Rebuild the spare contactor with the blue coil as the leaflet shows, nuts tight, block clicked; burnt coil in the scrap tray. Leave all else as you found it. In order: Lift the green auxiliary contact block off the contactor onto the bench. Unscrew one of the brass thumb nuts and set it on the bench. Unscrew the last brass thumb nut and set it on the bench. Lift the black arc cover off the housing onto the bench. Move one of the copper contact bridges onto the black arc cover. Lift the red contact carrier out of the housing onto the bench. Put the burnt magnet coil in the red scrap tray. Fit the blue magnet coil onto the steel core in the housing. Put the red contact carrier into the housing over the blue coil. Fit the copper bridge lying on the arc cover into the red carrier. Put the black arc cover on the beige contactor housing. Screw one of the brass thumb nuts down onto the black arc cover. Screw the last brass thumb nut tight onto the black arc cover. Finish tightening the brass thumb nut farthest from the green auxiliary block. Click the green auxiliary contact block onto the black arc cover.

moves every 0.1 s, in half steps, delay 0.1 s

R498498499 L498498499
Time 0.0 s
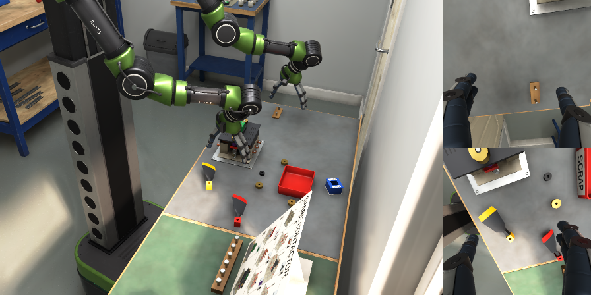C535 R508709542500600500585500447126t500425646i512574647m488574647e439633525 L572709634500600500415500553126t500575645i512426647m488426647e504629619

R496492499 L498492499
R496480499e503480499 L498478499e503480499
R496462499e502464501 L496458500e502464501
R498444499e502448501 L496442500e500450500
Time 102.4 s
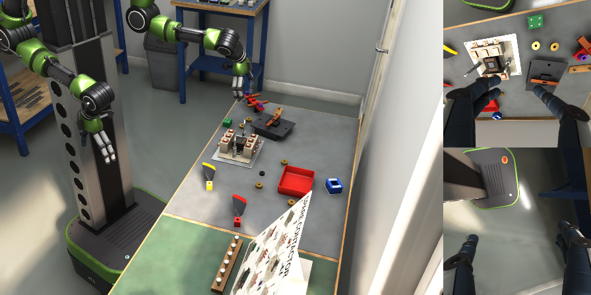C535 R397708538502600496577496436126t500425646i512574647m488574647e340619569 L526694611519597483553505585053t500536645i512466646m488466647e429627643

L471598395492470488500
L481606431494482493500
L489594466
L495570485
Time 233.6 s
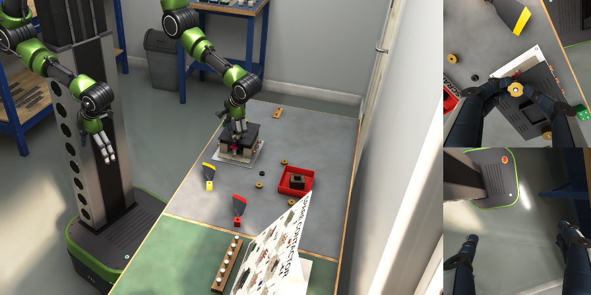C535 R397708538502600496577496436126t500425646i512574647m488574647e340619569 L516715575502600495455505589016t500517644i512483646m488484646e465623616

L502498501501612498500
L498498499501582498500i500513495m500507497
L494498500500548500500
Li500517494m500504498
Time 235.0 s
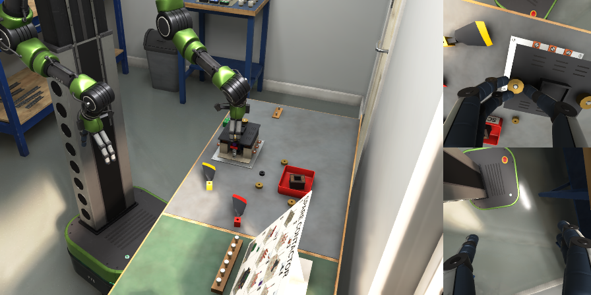C535 R397708538502600496577496436126t500425646i512574647m488574647e340619569 L517714575499600496521504598020t500519644i512478647m488487645e459625618

L487444540498502499500t500508501i500492500m500487501
L490444577498504499500t500515501i500487500m500480501
L489456624500508500500t500515501i500489500m500482501
L489474654500510500500t500510501
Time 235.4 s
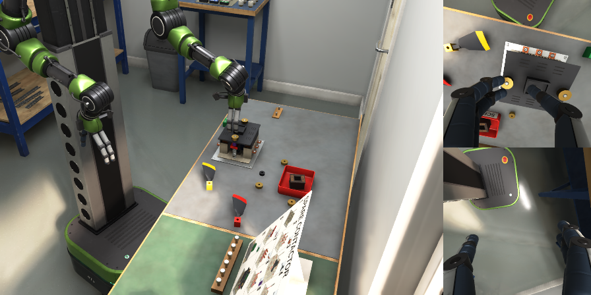C535 R397708538503600496577496436126t500425646i512574647m488574647e340619569 L515706583499600495522505597041t500529645i512469647m488472646e454627625

L486496672502510501500
L484514678503510499500
L483538673503510499500t500501500
L484558661503510499500
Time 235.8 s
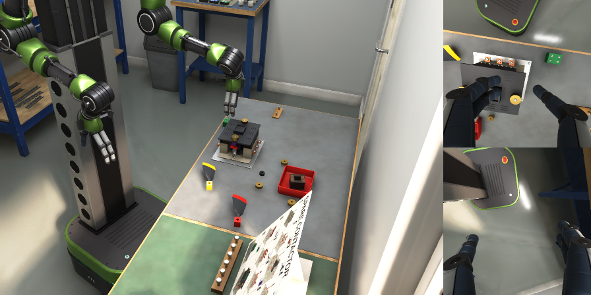C535 R397708539502600496577496436126t500425646i512574647m488574647e340619569 L514706611498600496528505596053t500535646i512465646m488466646e439628638

L487580630501508498500
L489592596
L494586555
L498568527503502499500
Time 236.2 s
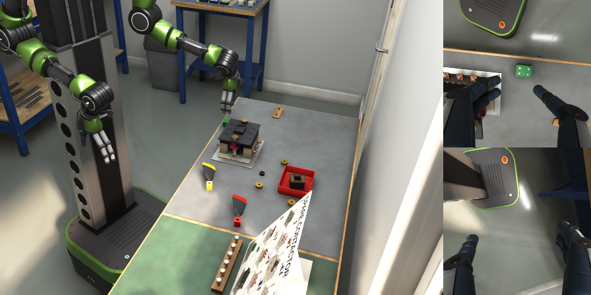C535 R397708539502600496577496436126t500425646i512574647m488574647e340619569 L512718633498600496533505594053t500536646i512465646m488466646e431628640

L501540509
hold
L498504499501500498500
hold
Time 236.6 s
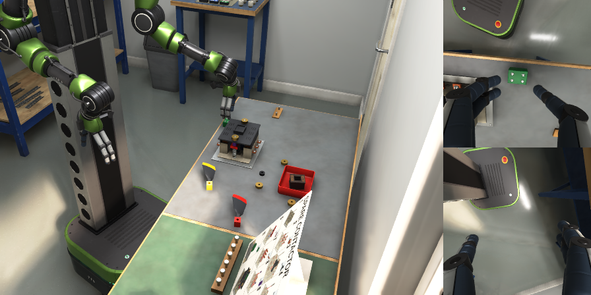C535 R397708539502600496577496436126t500425646i512574647m488574647e340619569 L512725635498600497533504594053t500536646i512465646m488466646e433628639

L498500499
hold
L499510502
L495524502
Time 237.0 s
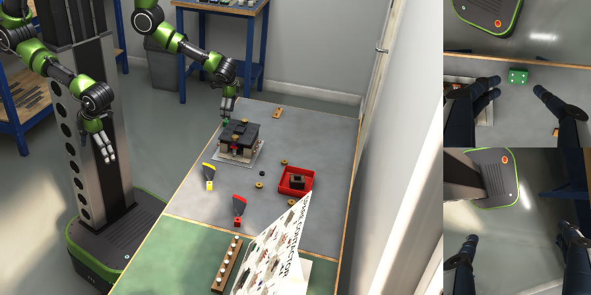C535 R397708539502600496577496436126t500425646i512574647m488574647e340619569 L512725635499600497533503594053t500536646i512465646m488466646e433628639

L492540503500498500500
L495548502
L497548501t500491499i500508500m500508500
L500540500t500488499i500512500m500511500
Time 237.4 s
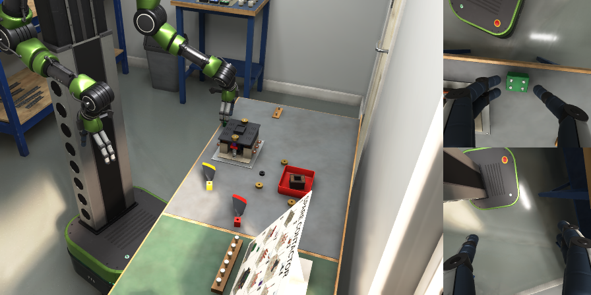C535 R397708539502600496577496436126t500425646i512574647m488574647e340619569 L511733635499600497532503595050t500534646i512467646m488467646e437628638

L498526499t500489500i500511500m500511500
L500512500t500491498i500507499m500506499
Lt500479492i500515495m500516495
Lt500467483i500525490m500526490
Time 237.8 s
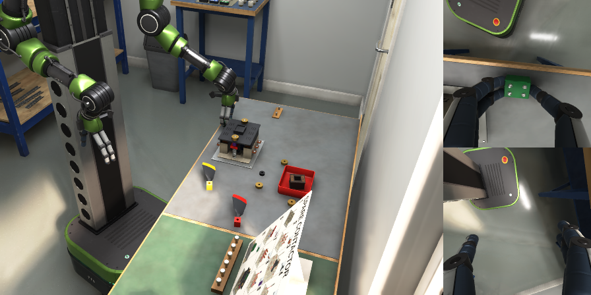C535 R397708539502600496577496436126t500425646i512574647m488574647e340619569 L511736635499600497532503595035t500526645i512474646m488474646e439628638

Lt500466482i500527489m500528489
Lt500466483i500529489m500529489
L498500499
L498482499
L499458497
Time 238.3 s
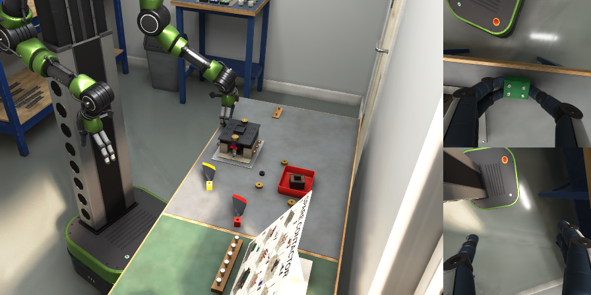C535 R397708539502600496577496436126t500425646i512574647m488574647e340619569 L511736635499600497532504595033t500524644i512474646m488474646e439628638

L504418484
L508388467
L513372438
L519374411
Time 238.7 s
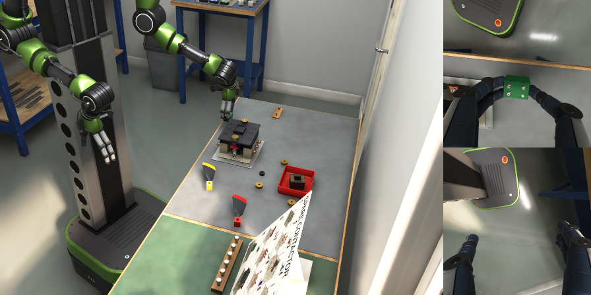C535 R397708539502600496577496436126t500425646i512574647m488574647e340619569 L512725633499600497532503595033t500524644i512474646m488474646e434628639

L526390381
L531410362
L535434353
L535458353
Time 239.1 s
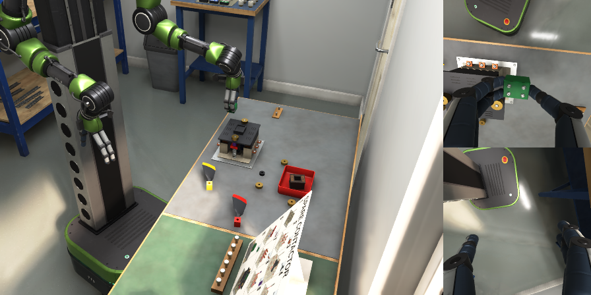C535 R397708539502600496577496436126t500425646i512574647m488574647e340619569 L515706616499600497532503595033t500524644i512474646m488474646e436628640

L530490370499502502500
L521516399
L513532438
L504538472
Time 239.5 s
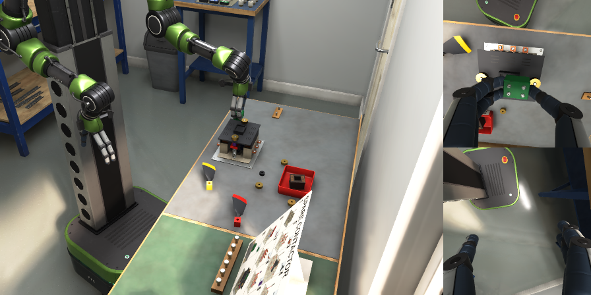C535 R397708538502600496577496436126t500425646i512574647m488574647e340619569 L521703593499600498533503594033t500524644i512474646m488474646e450628631

L500528494
L498514499
L497502501498500499500
hold
